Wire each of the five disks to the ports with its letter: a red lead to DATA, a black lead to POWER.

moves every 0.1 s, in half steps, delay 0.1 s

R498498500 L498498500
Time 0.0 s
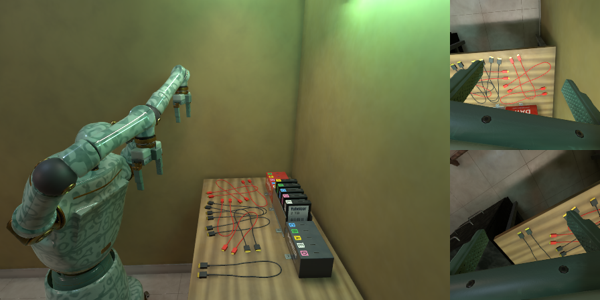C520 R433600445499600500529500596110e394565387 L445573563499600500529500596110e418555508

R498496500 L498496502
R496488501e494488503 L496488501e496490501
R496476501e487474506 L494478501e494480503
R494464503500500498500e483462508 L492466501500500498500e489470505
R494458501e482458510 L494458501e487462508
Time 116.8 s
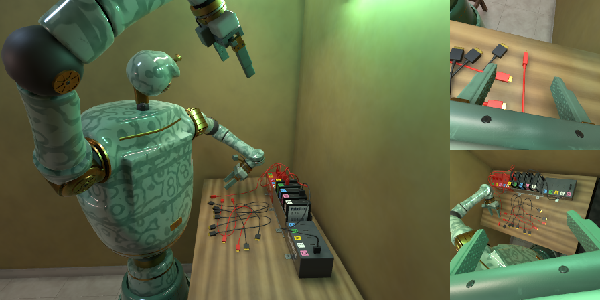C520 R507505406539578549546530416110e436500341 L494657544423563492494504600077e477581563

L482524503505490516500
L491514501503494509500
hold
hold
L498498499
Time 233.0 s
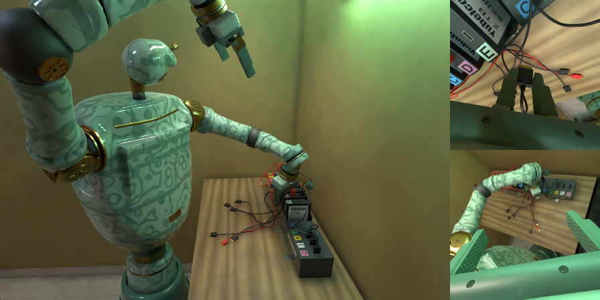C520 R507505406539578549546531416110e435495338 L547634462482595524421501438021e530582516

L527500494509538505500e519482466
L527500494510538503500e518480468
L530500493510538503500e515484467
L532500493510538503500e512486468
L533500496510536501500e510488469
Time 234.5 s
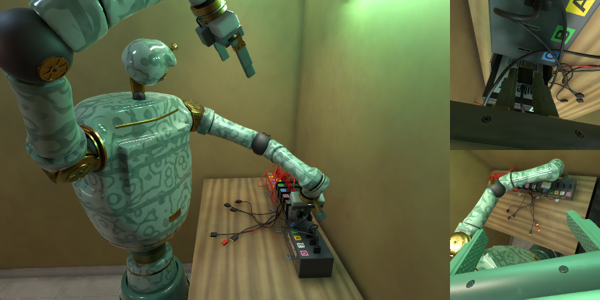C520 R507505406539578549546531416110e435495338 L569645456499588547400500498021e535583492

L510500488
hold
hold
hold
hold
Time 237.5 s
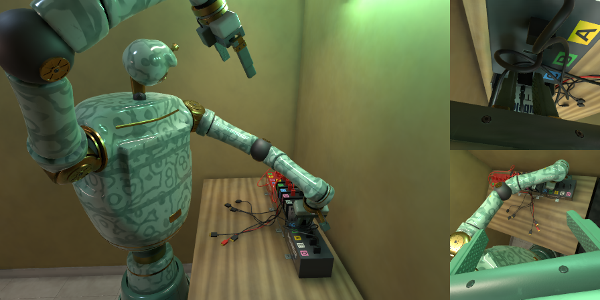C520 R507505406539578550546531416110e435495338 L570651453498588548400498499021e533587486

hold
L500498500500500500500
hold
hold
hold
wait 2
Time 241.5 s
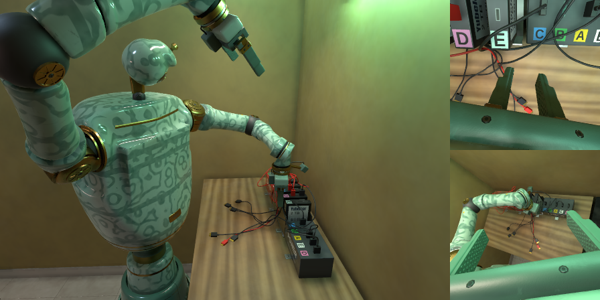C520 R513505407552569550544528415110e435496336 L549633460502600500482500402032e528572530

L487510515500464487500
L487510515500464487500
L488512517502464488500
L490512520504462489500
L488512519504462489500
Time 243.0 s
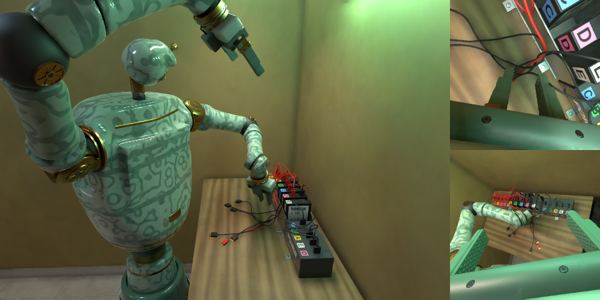C520 R513505407552569550544528415110e435496336 L538643478524594526575500433032e523575535

L472514569513462493500
L473514571513462493500
L472516575512462495500
L473514573512464495500
L473514573511464497500
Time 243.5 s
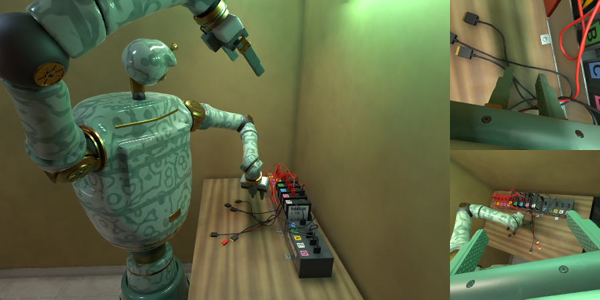C520 R513505407552569550544528415110e435496336 L531647497517588544594500465032e519573541

L474514569511462497500
L476516564511462499500
L476516555511462499500
L481514548511462499540
L481512540510462501540
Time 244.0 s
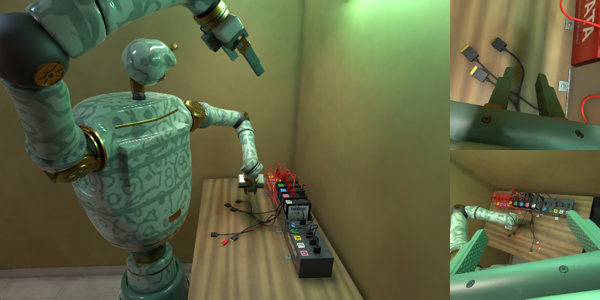C520 R513505407552569550544528415110e435496336 L525651513503584555600500495032e515570546

L483512533508462502540
L485512527508462502511
L486512525508462502500
L486512523506462502500
L487512521506462502500
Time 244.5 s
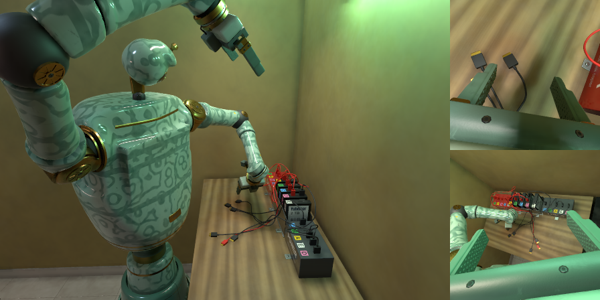C520 R513505407552569550544528415110e435496336 L520655523480578559594500533076e514569547

L486512517505462504500
L487512515505462504500
L490512512503462503500
L491510510503460503500
L492508504501466503500
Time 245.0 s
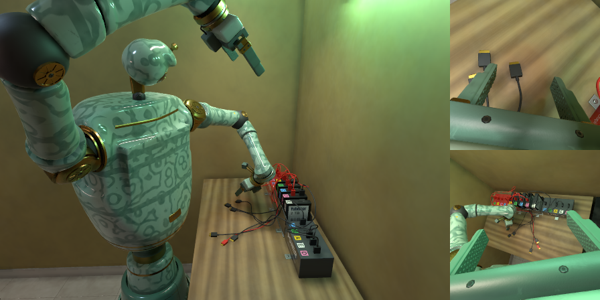C520 R513505407552569550544528415110e435496336 L517658528458575552577500563076e514570547

L496508501502474501500
L498504499502484501500
hold
hold
L497502501500500500462
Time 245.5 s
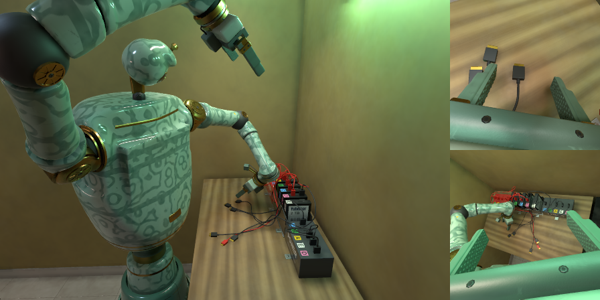C520 R513505407552569550544528415110e435496336 L516660528447573543563500578076e514570547

L491512503498502499500
L483526507
L476536509500504500500
L474540511500504500500
L481538509
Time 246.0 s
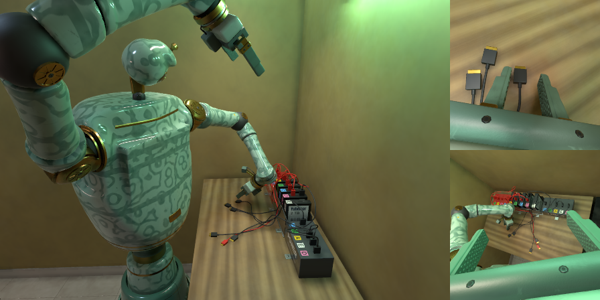C520 R513505407552569550544528415110e435496336 L513665529448573543564500577038e513572547

L492532506
L497522501
L500512500
hold
hold
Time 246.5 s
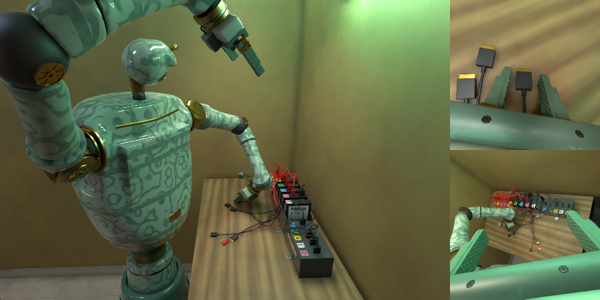C520 R513505407552569550544528415110e435496336 L511672531448573544565500576038e513576545

L500500500501500498462
hold
hold
hold
hold
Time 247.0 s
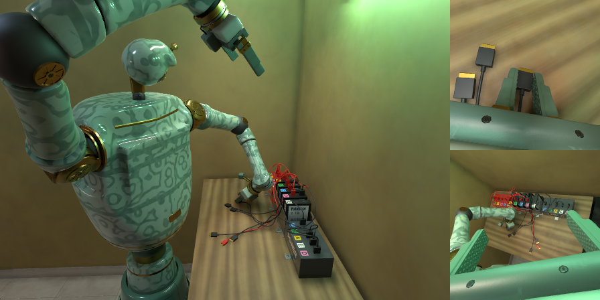C520 R513505407552569550544528415110e435496336 L511672531449574544565499576021e513576545

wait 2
L500474500495502496500
L503446499492504493500
L512420495494508494500
L523406488498510499500
L543404476506512506500
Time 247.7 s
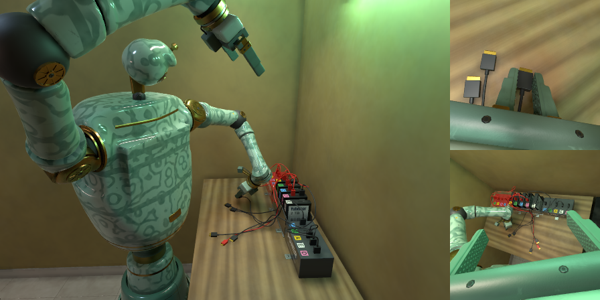C520 R513505408552569550544528415110e435496336 L512663530453577543567500574021e511568550

L558412464512512510500
L569422453512512510500
L574428450510512509500
L577428449505516504500
L578428451499520497500e545480456
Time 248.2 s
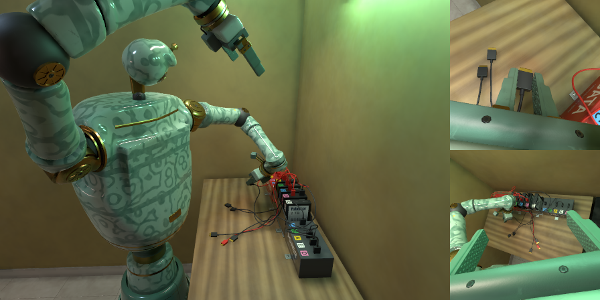C520 R513505407552569550544528415110e435496336 L527641521453571552574500567021e517567545

L578428451492524493500e539464464
L580428454484526491500e530462472
L577432455481528488500e518474483
L575440456479528487500
L570448457476530488500
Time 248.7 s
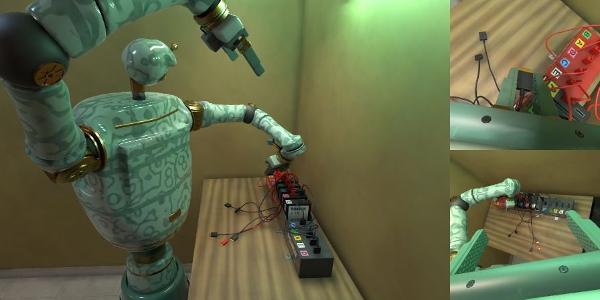C520 R513505407552569550544528415110e435496336 L547622508469579553587501549021e526560537

L565456460474530490500
L560468462475530492500
L556482463477530493500
L552496462477530493500
L546506462478532495500
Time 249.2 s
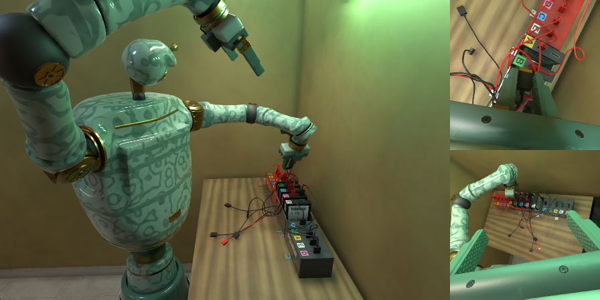C520 R513505408552569550544528415110e435496336 L565613497489591540597502524021e528560534

L541514465480534498500
L537518470478532497500
L529522480471522499500
L521522492466514502500
L515520500461506503500
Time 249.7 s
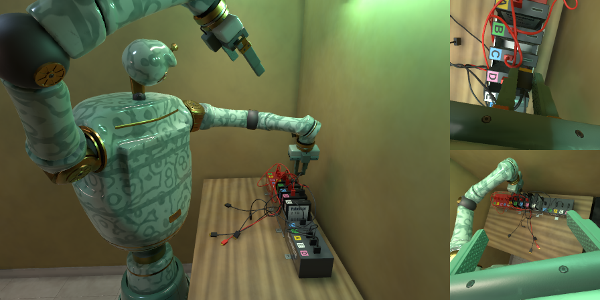C520 R513505407552569550544528415110e435496336 L575617489499598522600502497021e528567532

L511516506460500502500
L508514509460498502500
L506512508460498502500
L503512509460496502500
L503510511460494502500
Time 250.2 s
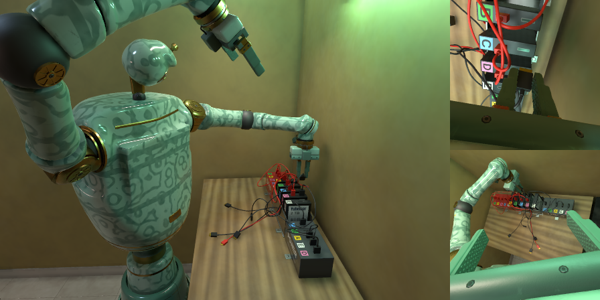C520 R513505407552569550544528415110e435496336 L578621490497599490600502495021e521568540

L502510513462494501500
L502508515462494501500
L501508517460492500500
L498508518463492499500
L490514512477494499500
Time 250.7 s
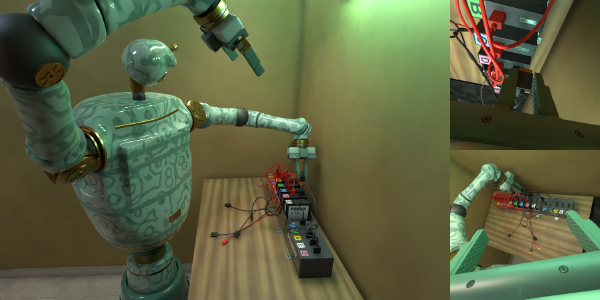C520 R513505407552569550544528415110e435496336 L579624493498590456600502499021e514566548

L483520501
L480522496
L484518497
hold
L496502501
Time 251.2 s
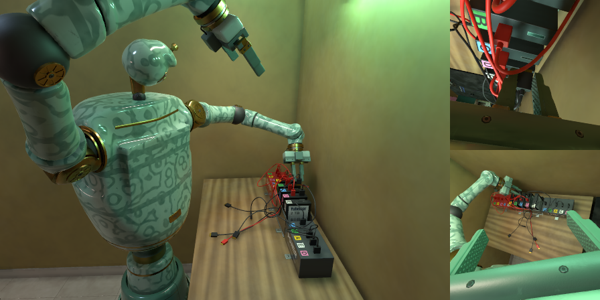C520 R513505407552569550544528415110e435496336 L576629495500583444600502503021e511564551

hold
hold
hold
hold
hold
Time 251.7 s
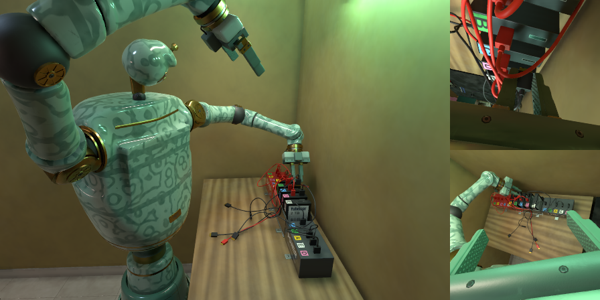C520 R513505407552569550544528415110e435496336 L576629495500583444600502503021e511564551

hold
L501508496498500499500
L502516494
L503518497
L503514499
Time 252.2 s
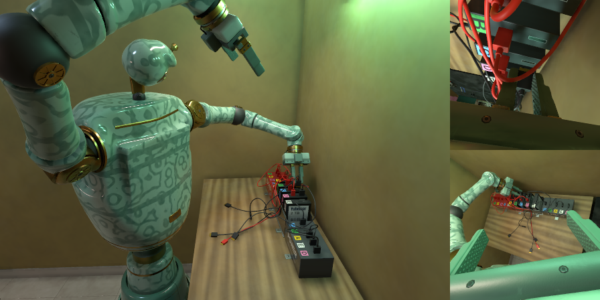C520 R513505407552569550544528415110e435496336 L576631494500583444600502502021e511565551

L501516498
L498518499
L498518499e499518496
L498522499
L498526499
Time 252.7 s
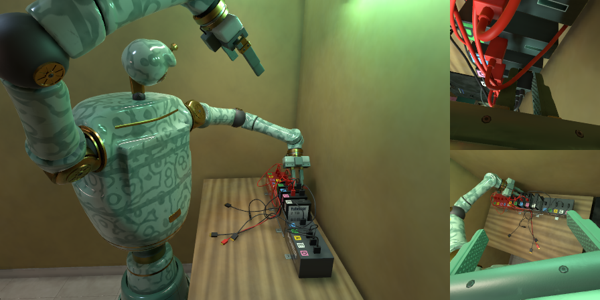C520 R512505408552569550544528415110e435496336 L576634494500582443600502503021e511568550

L498528499
L498526499
hold
hold
L498524499
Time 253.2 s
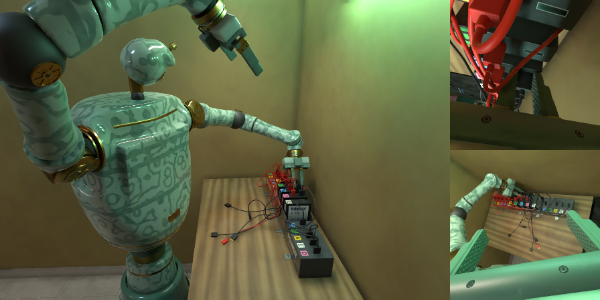C520 R512505407552569550544528415110e435496336 L576635494501582443600501503021e511570549

L498512499
L498500499
L498498499
hold
hold
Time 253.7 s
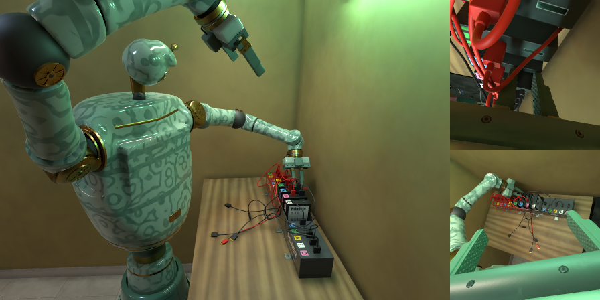C520 R513505407552569550544528415110e435496336 L576635494500583444600502502021e511569550

hold
L498498499500500500511
hold
hold
hold
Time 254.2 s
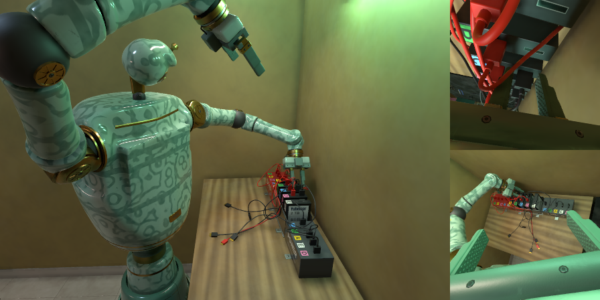C520 R513505407552569550544528415110e435496336 L576635494500583444600502503032e511569550

hold
Le498510499
L498498499e494522498
L498500499e493530496
Le491534495
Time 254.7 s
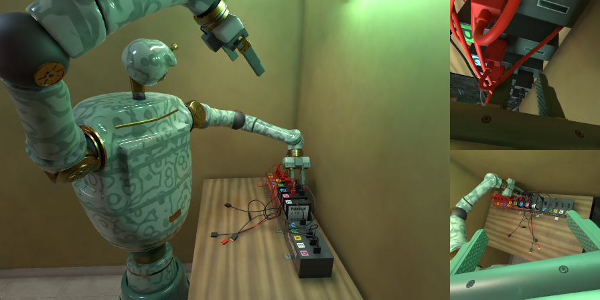C520 R513505407552569550544528415110e435496336 L576635494500583444600502503032e511571549

L500500500500500500500e490538493
Le488542490
Le489542488
L497484510e489526494
L499462523e493494508
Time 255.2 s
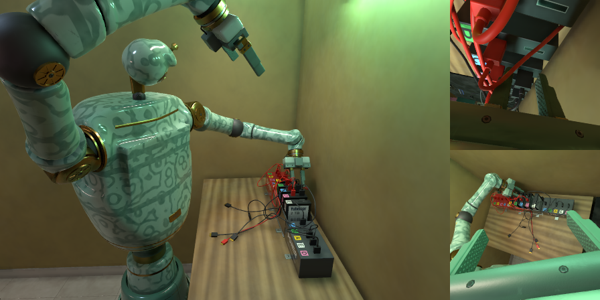C520 R513505407552569550544528415110e435496336 L576635494500583444600502503032e508581547

L499434535502498501500e497460522
L499416537503498503500
L483422501504504508500
L464444455502512513500
L454472425496522513500
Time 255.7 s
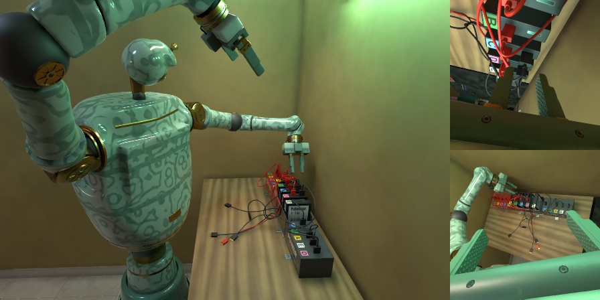C520 R513505408552569550544528415110e435496336 L575619500498584446600504503032e507572551

L456492421489528509500
L455506438481532507500
L454508460477532501500
L445510481474530496500
L436512497473528494500
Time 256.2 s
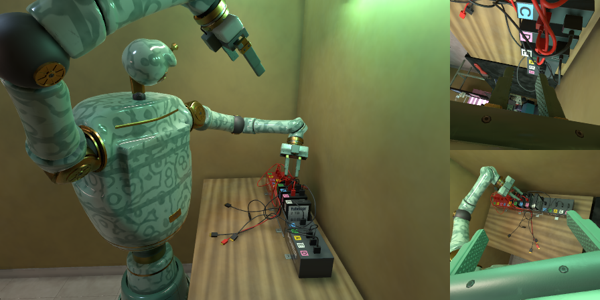C520 R513505407552569550544528415110e435496336 L564617484478577440597510478032e510577548

L429518513473522492500e440536525
L425522525472514489500e418560522
L422534536477502486500e391570520
L422544547482492484540
L426554550490480484540
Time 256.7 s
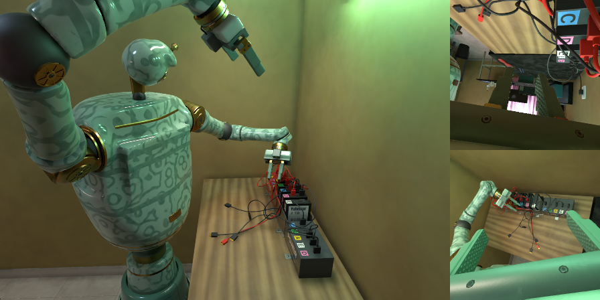C520 R513505407552569550544528415110e435496336 L545622487475564427592493462032e492587554

L431564552498470485539
L438574545505466485500
L441584540511468487500
L448592532514472490500e390550438
L453596523517476493500e409546429
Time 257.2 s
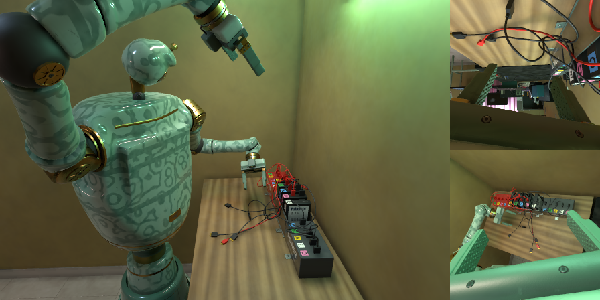C520 R513505408552569550544528415110e435496336 L529637499500564423597480483076e455603548

L462584515516482495500e432536437
L470562509512488495500e454522452
L483536507e475512473
L493514502
L500502500502500501500
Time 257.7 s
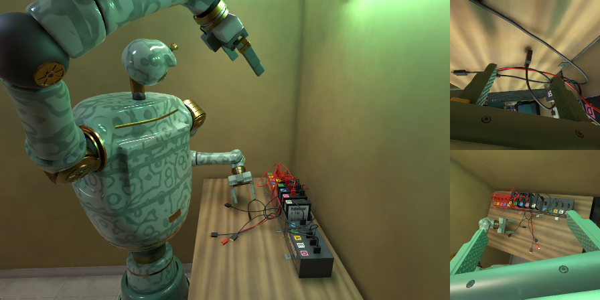C520 R513505407552569550544528415110e435496336 L519658505517572433597475497076e438611535

hold
hold
L503508490500500500460
L508518482501502498460
L512526474501502498460
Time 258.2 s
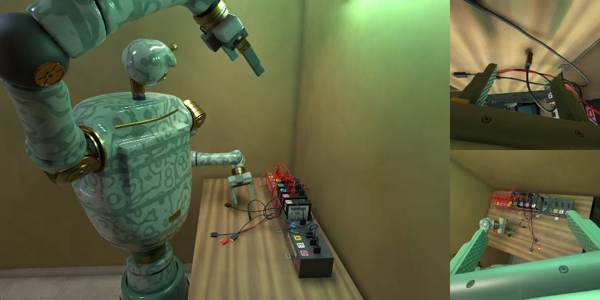C520 R513505408552569550544528415110e435496336 L519659504517573434597475497071e438611534

L513528471501500498485
L510526474501500498500
L509520478
L506520481503500499500
L505522483
